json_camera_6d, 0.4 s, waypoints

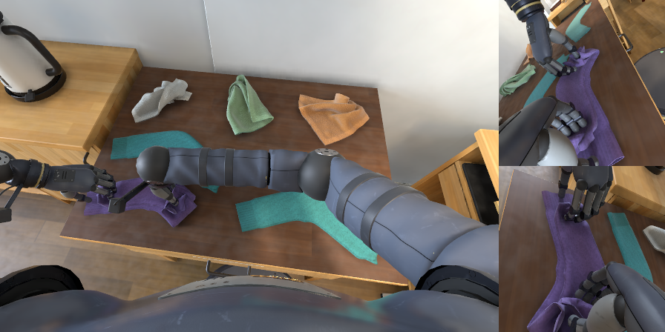R -214 88 661, 23 63 74, -72 -40 57, 25, tips 15 27 124, 21 66 125, 4 67 125, -13 67 121, -28 69 110. L -418 87 676, 2 47 88, -98 18 -7, 45, tips 15 -17 125, 21 -77 125, 4 -77 125, -13 -78 121, -28 -79 109. Base. Head 0 62. Camera 1456, 0 -47 -88
{"right": {"position": [-0.214, 0.088, 0.661], "rotation": [-0.654, 0.668, -0.355, -0.719, -0.403, 0.565], "gripper": 0.025, "thumb": [0.015, 0.027, 0.124], "index": [0.021, 0.066, 0.125], "middle": [0.004, 0.067, 0.125], "ring": [-0.013, 0.067, 0.121], "little": [-0.028, 0.069, 0.110]}, "left": {"position": [-0.418, 0.087, 0.676], "rotation": [0.193, 0.866, -0.460, -0.981, 0.180, -0.073], "gripper": 0.045, "thumb": [0.015, -0.017, 0.125], "index": [0.021, -0.077, 0.125], "middle": [0.004, -0.077, 0.125], "ring": [-0.013, -0.078, 0.121], "little": [-0.028, -0.079, 0.109]}, "base": [0.000, 0.000, 0.000], "head": [0.000, 1.082]}

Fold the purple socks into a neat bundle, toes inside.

{"right": {"position": [-0.214, 0.074, 0.635], "rotation": [-0.654, 0.668, -0.355, -0.722, -0.413, 0.555], "gripper": 0.045, "thumb": [0.015, 0.017, 0.124], "index": [0.021, 0.076, 0.125], "middle": [0.004, 0.076, 0.125], "ring": [-0.013, 0.077, 0.121], "little": [-0.027, 0.079, 0.110]}, "left": {"position": [-0.418, 0.075, 0.654], "rotation": [0.185, 0.868, -0.461, -0.983, 0.172, -0.070], "gripper": 0.039, "thumb": [0.015, -0.020, 0.125], "index": [0.021, -0.074, 0.125], "middle": [0.004, -0.075, 0.125], "ring": [-0.013, -0.073, 0.121], "little": [-0.028, -0.075, 0.109]}, "base": [0.000, 0.000, 0.000], "head": [0.000, 1.082]}
